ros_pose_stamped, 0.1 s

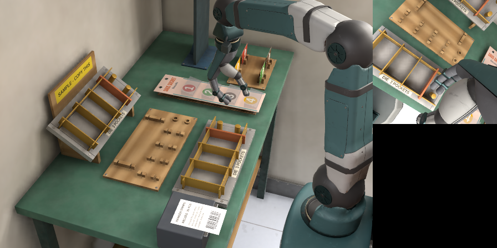R 363 -190 190, -62 8 -78, 78 -8 -63, 50, tips 15 14 125, 21 79 125, 4 80 125. Camera 114 827 926, 28 -73 -63, -93 -36 0
pose: {position: {x: 0.3631, y: -0.1898, z: 0.1899}, orientation: {x: -0.702, y: -0.631, z: 0.216, w: 0.251}}
gripper: {position: 0.0500}
thumb: {thumb_x: 0.0152, thumb_y: 0.0144, thumb_z: 0.1248}
index: {index_x: 0.0211, index_y: 0.0792, index_z: 0.1255}
middle: {middle_x: 0.0042, middle_y: 0.0796, middle_z: 0.1251}

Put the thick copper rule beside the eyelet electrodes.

finished: true
